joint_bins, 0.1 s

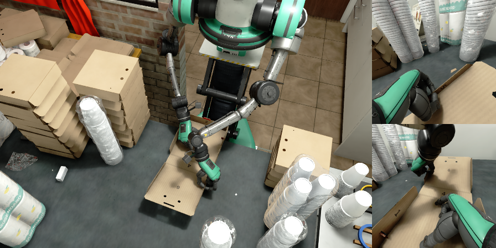R joints 0 22 -31 102 26 -37 41, 416 -10 13, 0 62 -78, 100 1 0, 68, tips 15 -11 123, 15 101 125, 6 44 74, -10 40 66, -21 39 60. L joints 53 1 -66 48 1 -84 141, 618 84 44, 45 -7 -89, -15 -99 1, 0, tips 19 -37 106, 19 -51 107, 7 -45 63, -10 -43 55, -22 -42 51. Torso joints 333. Base. Camera 1053 185 1192, -51 -21 -83, -35 94 -2

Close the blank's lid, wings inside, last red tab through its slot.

128 128 128 128 128 128 128 143 128 128 128 128 128 128 128 128 128 128 128 128 128 128 128 126 130 129 138 127 118 133 0 128 128 128 128 128 128 128 128 128 128 128 128 128 128 128 128 128 128 128
